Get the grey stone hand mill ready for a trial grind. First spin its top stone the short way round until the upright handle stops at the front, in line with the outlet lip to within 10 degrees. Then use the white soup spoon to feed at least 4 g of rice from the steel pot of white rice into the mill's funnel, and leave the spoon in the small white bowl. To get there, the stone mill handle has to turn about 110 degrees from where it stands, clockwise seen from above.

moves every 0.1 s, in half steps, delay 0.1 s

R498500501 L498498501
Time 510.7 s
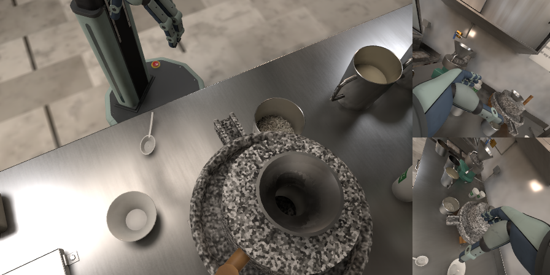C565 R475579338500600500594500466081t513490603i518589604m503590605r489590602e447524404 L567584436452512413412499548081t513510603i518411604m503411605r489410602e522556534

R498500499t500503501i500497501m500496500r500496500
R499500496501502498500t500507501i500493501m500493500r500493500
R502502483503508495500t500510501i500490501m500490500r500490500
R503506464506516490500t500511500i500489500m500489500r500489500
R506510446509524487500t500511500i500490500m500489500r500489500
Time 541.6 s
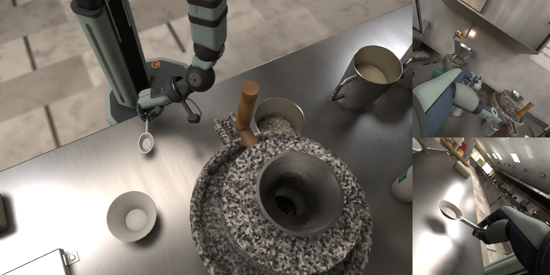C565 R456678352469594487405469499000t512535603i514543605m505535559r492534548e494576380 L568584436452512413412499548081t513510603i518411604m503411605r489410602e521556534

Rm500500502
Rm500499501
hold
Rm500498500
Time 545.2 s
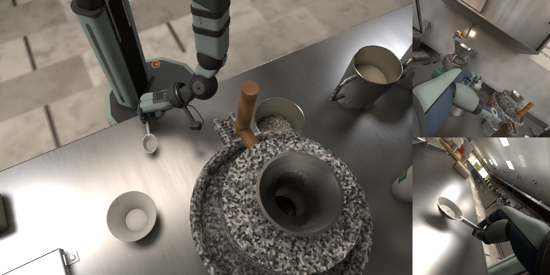C565 R455682352461592493408460497000t513535604i515543605m505529568r492534548e496582380 L568584436452512413412499548081t513510603i518411604m503411605r489410602e521556534

Rm499501503
hold
R498498501500500500500m500501503
hold
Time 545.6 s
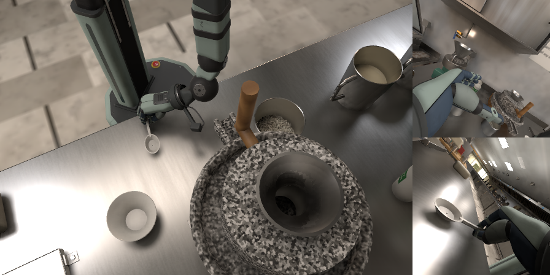C565 R455683353460591494409459496000t512535604i515543605m504529569r492534548e496584380 L567584436452512413412499548081t513510603i518411604m503411605r489410602e521555534

Rm501500502
Rt501507498i501494498m501500501
Rt500502499i500498499m500500501
Rt500499500i500501500m499500500
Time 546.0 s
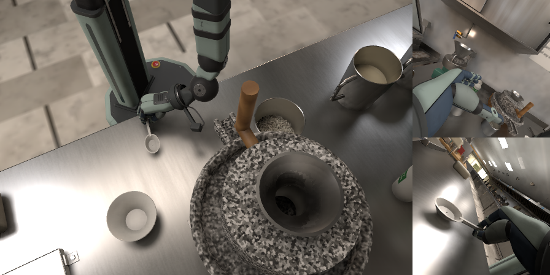C565 R455683353459591494409459496000t513535604i515543605m505529569r492534548e496584380 L568584436452512413412499548081t513510603i518411604m503411605r489410602e521555534

Rt500498500i500501500
Ri500502500
Rt500498500i500503500m500501499r500500501
Rt500494500i499507500m501503496r500500504
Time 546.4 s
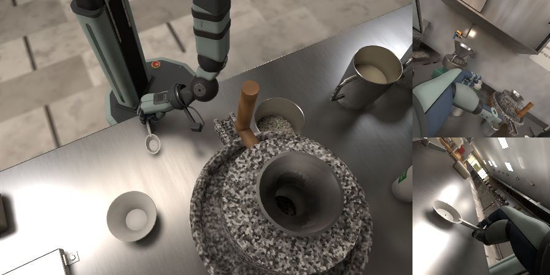C565 R455683353460591494409459496000t512533604i515545605m504530569r492534548e496584380 L568584436452512413412499548081t513510603i518411604m503411605r489410602e521556534

Rt500492501i498509501m501504495r500500506
Rm501503497
Rm500503497r500500504
Rm500503498
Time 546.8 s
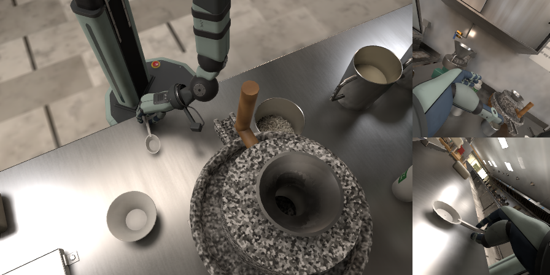C565 R455683353459591494409459496002t512528604i513552605m505533565r492534553e496584380 L568584436452512413412499548081t513510603i518411604m503411605r489410602e521555534

Rt501496501
hold
Rt501495501
hold
R499502498500496500500t500495501
R499500498498492501500t500494501
R500498500494482500500
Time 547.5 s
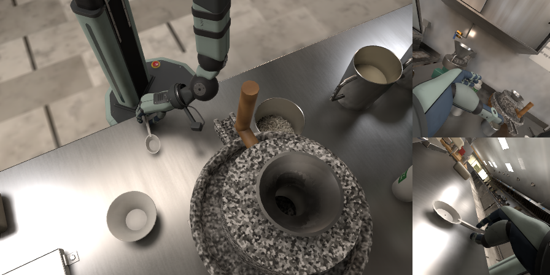C565 R455683352459591493409459495006t513527604i513554606m505536563r492534555e496584381 L568584436452512413412499548081t513510603i518411604m503411605r489410602e521556534

R501498502491470498500
R501498502489466499500t500495500
R498496501487466499500
R498496501489466499500
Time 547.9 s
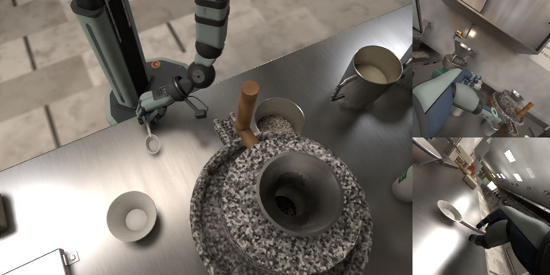C565 R455682352463591480411459480009t513523605i513554606m505536563r492534555e499584389 L568584436452512413412499548081t513510603i518411604m503411605r489410602e521556534

R500496500490466501500t500501500
R500496500492474500500t500504500e506512521
R498498501496486499500
hold
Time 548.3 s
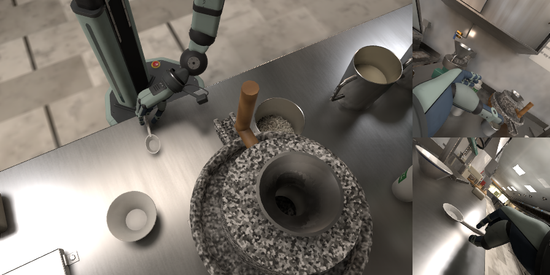C565 R456681352470589465418457462010t513523605i513554606m505536563r492534555e501587397 L568584436452512413412499548081t513510603i518411604m503411605r489410602e521555534

R498500499
hold
hold
R495500497t500501500i500498500
R493502496t500505500i501494500
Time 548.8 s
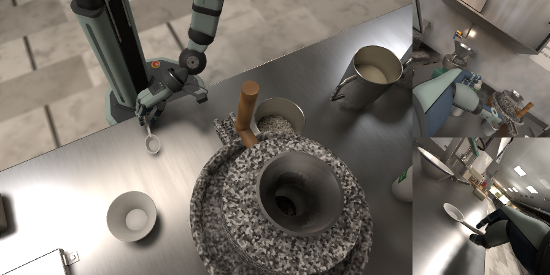C565 R456681352470589464418457461008t513525605i513554606m505536563r492534555e501587397 L568584436452512413412499548081t513510603i518411604m503411605r489410602e522555534

hold
R498502499t500505500i501494500
Rt499505500i500494500
Rt499505500i500494500
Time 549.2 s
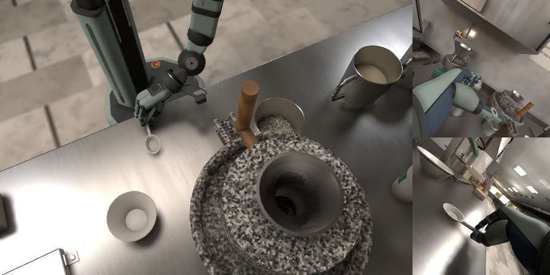C565 R455682351470589464418457461001t513529605i514549606m505536563r492534555e501587396 L568584436452512413412499548081t513510603i518411604m503411605r489410602e522555534

Rt500504499i501494498
Rt501510496i502488495m500500498r500500499
Rt502517492i503484492m500500497r500500497
Rt503520492
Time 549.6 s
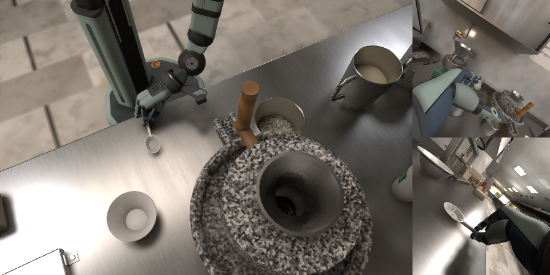C565 R455682351470589464418457461000t512528605i514545606m505536562r492534555e501587396 L568584436452512413412499548081t513510603i518411604m503411605r489410602e522555534

Rm500500497
Rt503517493r500500498
Ri501484493m500500497r500500498
hold
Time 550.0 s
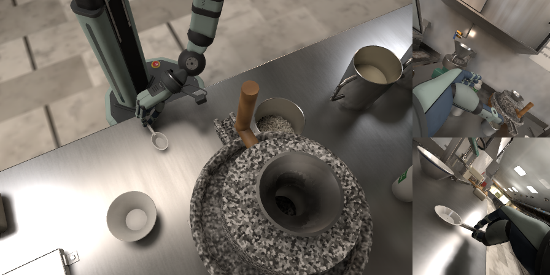C565 R455682351470589464418457461000t512532604i516546605m505536559r492534552e501587396 L568584436452512413412499548081t513510603i518411604m503411605r489410602e522555534

Rt505515494m500498501r500500498
Rt504515494i503483492m500500503
Rm500500503
Rm500500503
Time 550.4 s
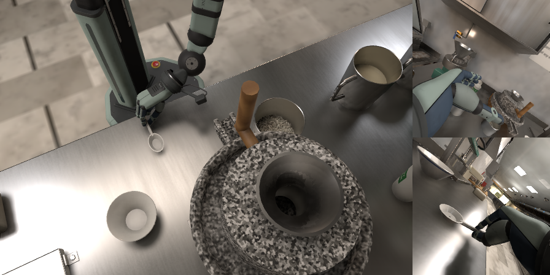C565 R455682351470589464418457461000t512532604i514546605m505535559r492534550e501587396 L568584436452512413412499548081t513510603i518411604m503411605r489410602e522555534

hold
Rt503516494i500484493m500499502
Rm500499502
hold
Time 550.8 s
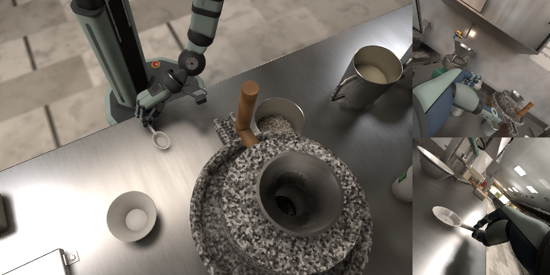C565 R455682351470589464418457461000t512532604i516545605m505535562r492534549e501587396 L568584436452512413412499548081t513510603i518411604m503411605r489410602e522555534

hold
hold
R498496501
R498492501
R498480501500498500500
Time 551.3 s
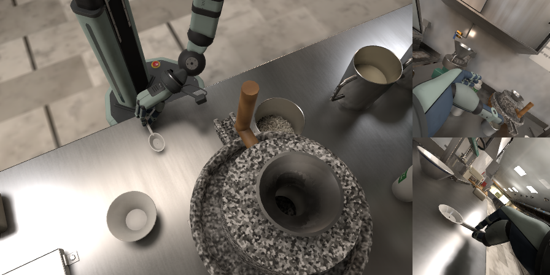C565 R455682351470589464418457461000t511531604i514546605m505534563r492534549e501587396 L568584436452512413412499548081t513510603i518411604m503411605r489410602e522555534

R500466500
R503456503502494501500
R509454504505486505500e492454508
R518456505510480508500e488456503
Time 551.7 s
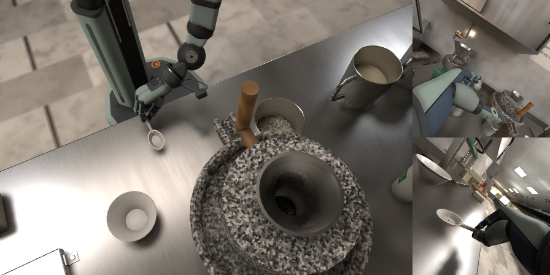C565 R455676351471589464419457460000t511531604i514546605m505534563r492534549e501581398 L568584436452512413412499548081t513510603i518411604m503411605r489410602e522555534

R524460504513474511500e488460503
R528464505515470510500e488462503
R527466507515470510500e487462504
R527464507516470512500e485462506
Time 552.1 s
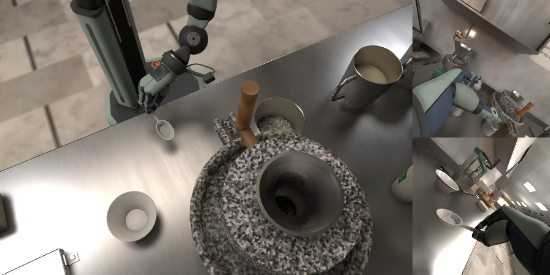C565 R461666353471590467432456441000t511531604i514546605m505534563r492534549e498571399 L568584436452512413412499548081t513510603i518411604m503411605r489410602e521555534

R528464505513470511500e484462511
R528464505513470511500e483460505
R529466507515470510500e480460501
R530466504514470513500e480462510
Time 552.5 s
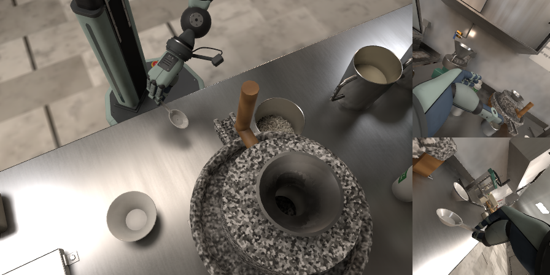C565 R468658354470591470452459422000t511531604i514546605m505534563r492534549e494562400 L568584436452512413412499548081t513510603i518411604m503411605r489410602e521556534

R534466503512470513500
R540464503508470514500e483470519
R544462502506470515500e485476506
R548464501505468517500e486478508
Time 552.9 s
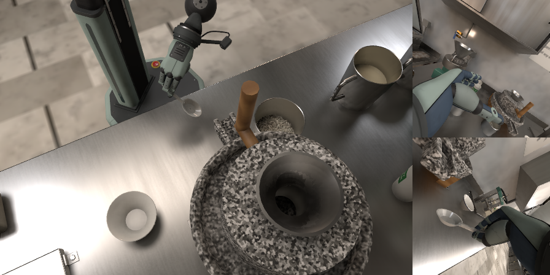C565 R476650355467590471476463410000t511531604i514546605m505534563r492534549e490553403 L568584436452512413412499548081t513510603i518411604m503411605r489410602e521556534

R548464501505468517500e486480516
R546464502505470517500e485482506
R548464501504470515500e485482498
R546464500504470515500
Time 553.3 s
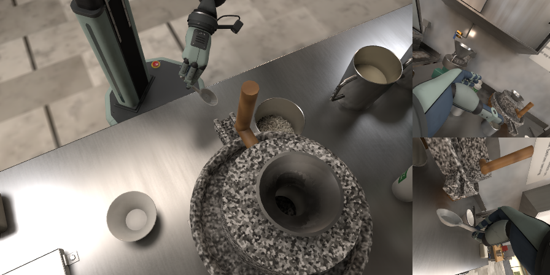C565 R487642356462586466503465406000t511531604i514546605m505534563r492534549e486548405 L568584436452512413412499548081t513510603i518411604m503411605r489410602e521556534

R548464499505468517500
R549468497505468517500
R551474490502468516500
R554484477500468515500
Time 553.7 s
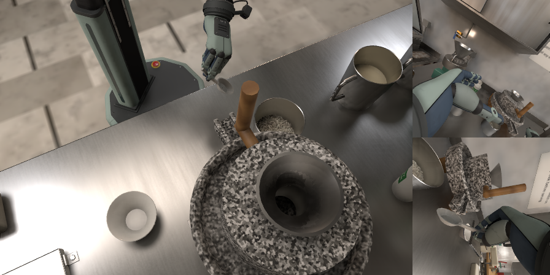C565 R498635355460583460529470409000t511531604i514546605m505534563r492534549e482544407 L568584436452512413412499548081t513510603i518411604m503411605r489410602e521556534

R557494466497468513500
R559502459497466511500
R561504456497466511500
R559504457497468511500
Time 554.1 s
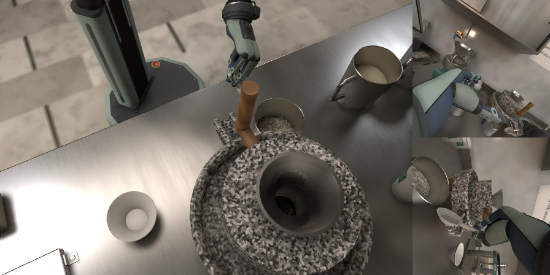C565 R511633349462578449554474420000t511531604i514546605m505534563r492534549e483546406 L568584436452512413412499548081t513510603i518411604m503411605r489410602e521556534

R559504457497466511500
R557506457497466511500
R553510460497470511500
R539518469496478507500
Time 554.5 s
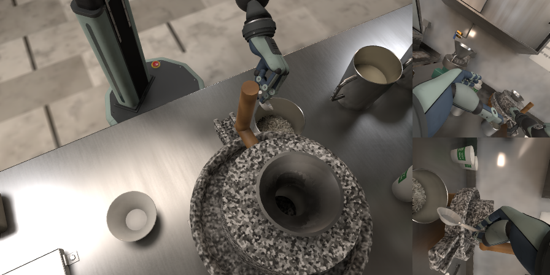C565 R525634339469573439574479437000t511531604i514546605m505534563r492534549e486549401 L568584436452512413412499548081t513510603i518411604m503411605r489410602e521556534

R524522481499486504500
R510516491501492502500
R501508498
R496502501
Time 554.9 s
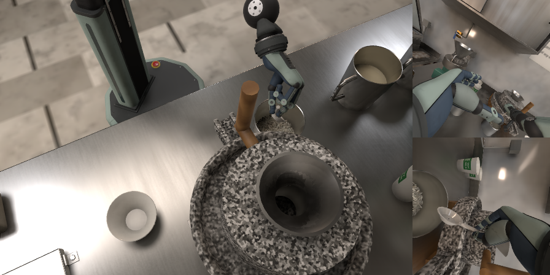C565 R533638334473571435582482446000t511531604i514546605m505534563r492534549e489553398 L568584436452512413412499548081t513510603i518411604m503411605r489410602e521556534

R496500501
hold
hold
R498506499
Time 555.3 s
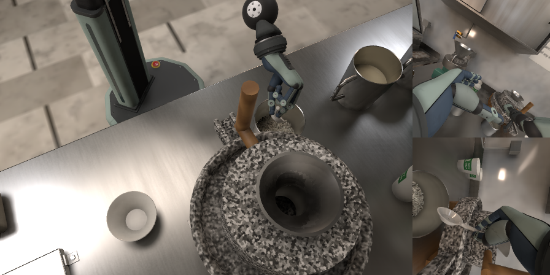C565 R532639334474571435583482447000t511531604i514546605m505534563r492534549e489554398 L568584436452512413412499548081t513510603i518411604m503411605r489410602e521556535

R496516499500502500500
R496532501500504500500
R498546501500506500500
R498556501502506499500
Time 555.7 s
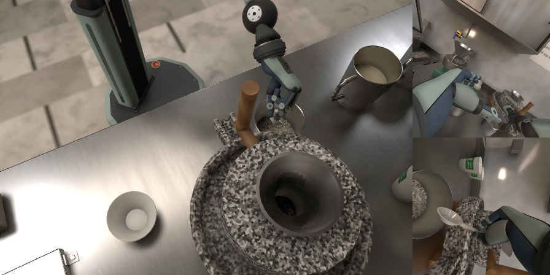C565 R532643334473571435582482445000t511531604i514546605m505534563r492534549e491557397 L568584436452512413412499548081t513510603i518411604m503411605r489410602e521556534

R498556501502506499500
R496552501
R496544501500504500500
R496534499
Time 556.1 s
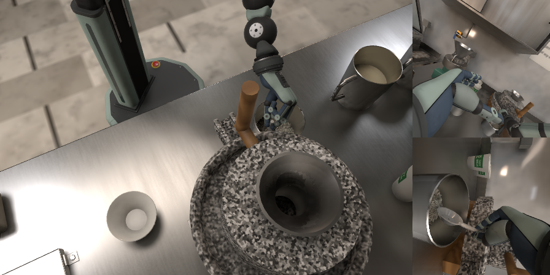C565 R532655335470572437580482442000t511531604i514546605m505534563r492534549e496567397 L568584436452512413412499548081t513510603i518411604m503411605r489410602e521556534

R496526499
R498522501
R498520501
R498520499501500498500
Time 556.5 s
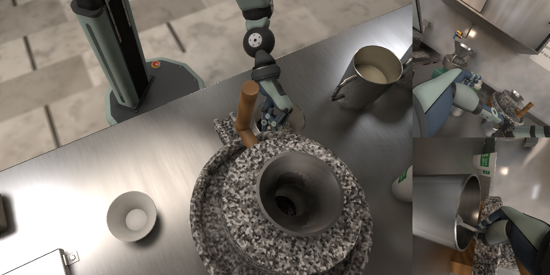C565 R532662335469572438579482441000t511531604i514546605m505534563r492534549e498573396 L568584436452512413412499548081t513510603i518411604m503411605r489410602e521556535

R498522499505500496500
R498520499511498489500
R499518498517498481500
R502516499522498475500
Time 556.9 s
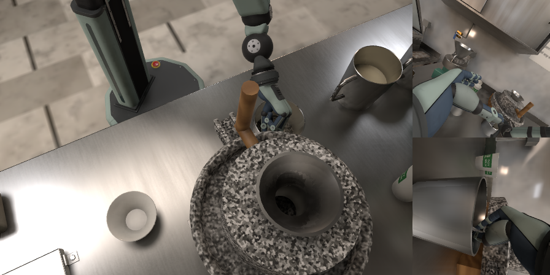C565 R533666335472575440578482441000t511532604i514546605m505534563r492534549e498575394 L568584436452512413412499548081t513510603i518411604m503411605r489410602e521556535

R501516502523500471500
R501516504521506471500
R502514506517512472500m500499502
R500510508511522478500
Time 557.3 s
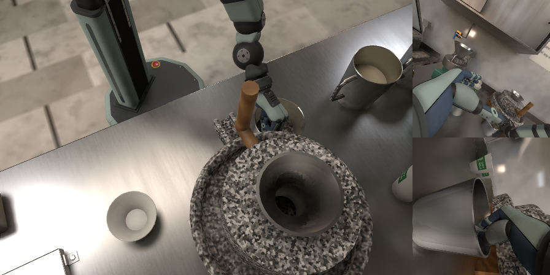C565 R534671336488588454573476436000t512535603i514541604m505534563r492534549e495572386 L567584436452512413412499548081t513510603i518411604m503411605r489410602e521556534

R496506509508530483500
R496500509505532486500m500499501
R496496507503532489500
R495494505502524493500m499499501
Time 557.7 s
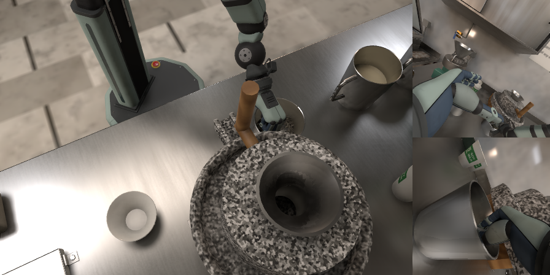C565 R534672338493592462555472421000t511535603i515541604m505533564r492534549e496575385 L568584436452512413412499548081t513510603i518411604m503411605r489410602e521556534

R497494505501512496500m499499502
R499496502501506498500
hold
hold
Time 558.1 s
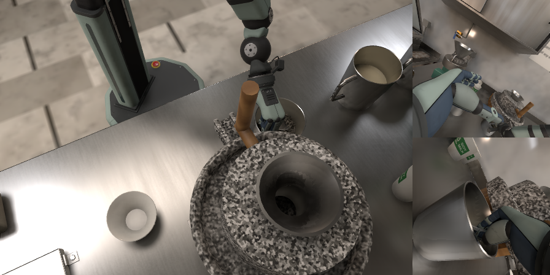C565 R534672339492593464544471415000t511535603i515541604m504532565r492534549e496576386 L568584436452512413412499548081t513510603i518411604m503411605r489410602e521556535

hold
hold
hold
hold
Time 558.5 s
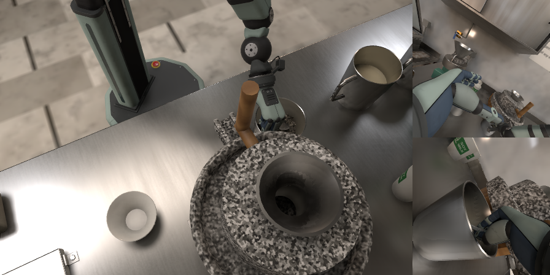C565 R534672339491593464543471415000t511535603i515541604m504532565r492534549e496576386 L568584436452512413412499548081t513510603i518411604m503411605r489410602e521556535

hold
hold
hold
hold
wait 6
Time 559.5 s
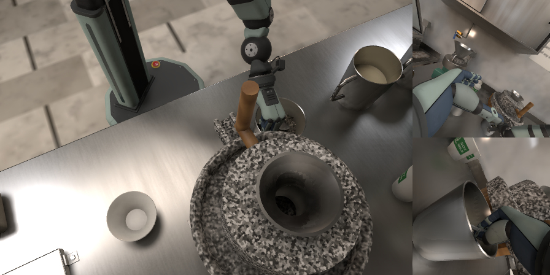C565 R534672339491593464544471415000t511535603i515541604m504532565r492534549e496576386 L568584436452512413412499548081t513510603i518411604m503411605r489410602e521556535

hold
hold
hold
hold
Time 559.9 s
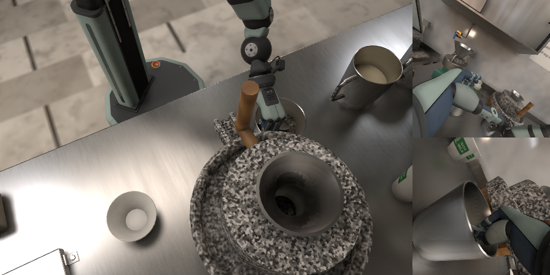C565 R534672339491593464544471415000t511535603i515541604m504532565r492534549e496576386 L568584436452512413412499548081t513510603i518411604m503411605r489410602e521556535

hold
hold
hold
hold
hold
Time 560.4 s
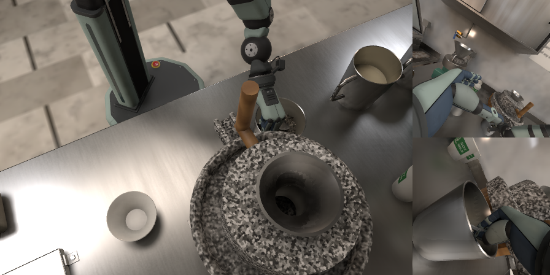C565 R534672339491593464544471415000t511535603i515541604m504532565r492534549e496576386 L568584436452512413412499548081t513510603i518411604m503411605r489410602e521556535

hold
hold
hold
hold
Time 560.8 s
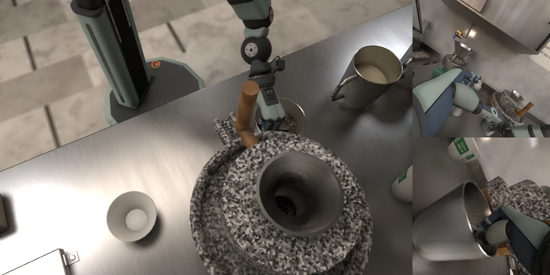C565 R534672339491593464544471415000t511535603i515541604m504532565r492534549e496576386 L568584436452512413412499548081t513510603i518411604m503411605r489410602e521556535

hold
hold
hold
hold
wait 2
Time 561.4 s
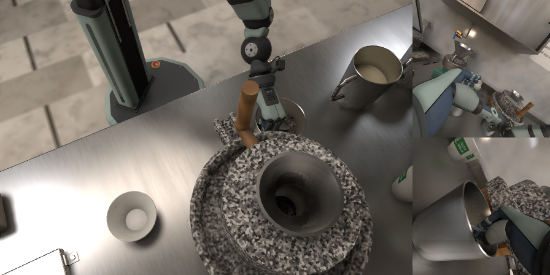C565 R534672339491593464544471415000t511535603i515541604m504532565r492534549e496576386 L568584436452512413412499548081t513510603i518411604m503411605r489410602e521556535

hold
hold
hold
hold
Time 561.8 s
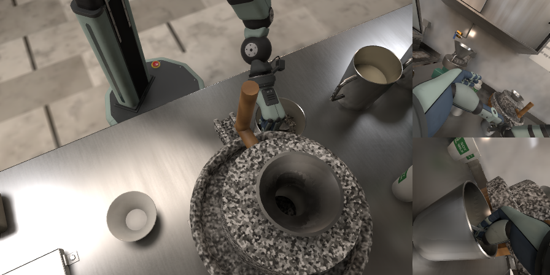C565 R534672339491593464544471415000t511535603i515541604m504532565r492534549e496576386 L568584436452512413412499548081t513510603i518411604m503411605r489410602e521556535

hold
hold
hold
hold
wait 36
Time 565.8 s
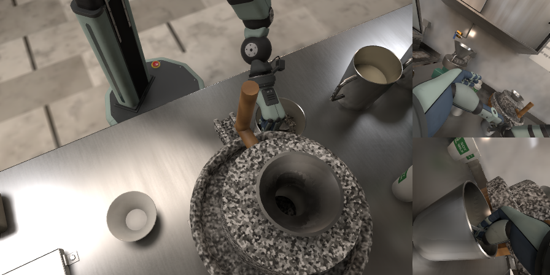C565 R534672339491593464544471415000t511535603i515541604m504532565r492534549e496576386 L568584436452512413412499548081t513510603i518411604m503411605r489410602e521556535

hold
hold
hold
hold
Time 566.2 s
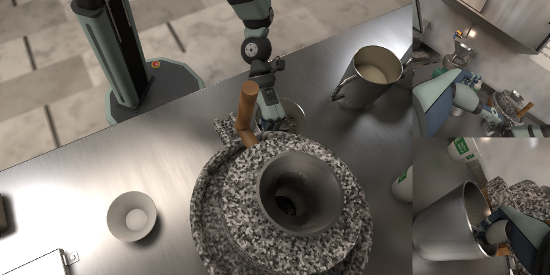C565 R534672339491593464544471415000t511535603i515541604m504532565r492534549e496576386 L568584436452512413412499548081t513510603i518411604m503411605r489410602e521556535

hold
hold
hold
hold
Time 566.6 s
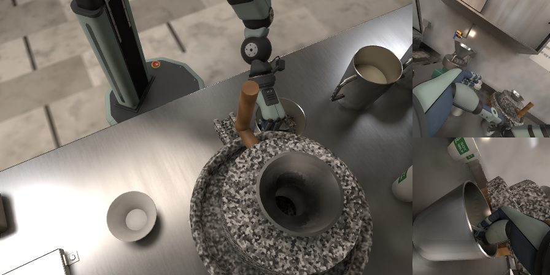C565 R534672339491593464544471415000t511535603i515541604m504532565r492534549e496576386 L568584436452512413412499548081t513510603i518411604m503411605r489410602e521556535

hold
R499496498498498501500
R499494498495494504500
R501488498488488510500
R503482495485482512500
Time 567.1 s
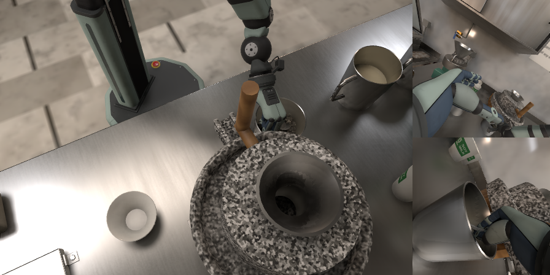C565 R534671338491592461547470417000t511535603i515541604m504532565r492534549e497576387 L568584436452512413412499548081t513510603i518411604m503411605r489410602e521556535

R502480493481482515500
R500482494480484518500m501500503
R498484494479486522500
R498484494480490524500m501501504
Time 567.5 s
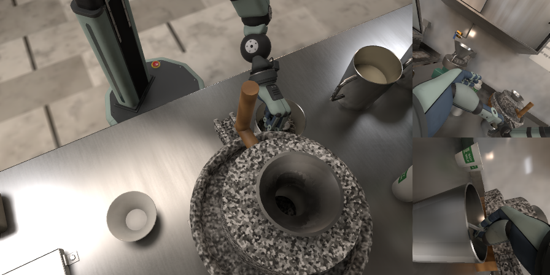C565 R535667337486585449560466427000t511535603i515541604m504532566r492534549e498576392 L568584436452512413412499548081t513510603i518411604m503411605r489410602e521556535

R496486493478492527500m501501504
R496490493478492527500
R496498495478492525500m500500503
R497506497481492520500
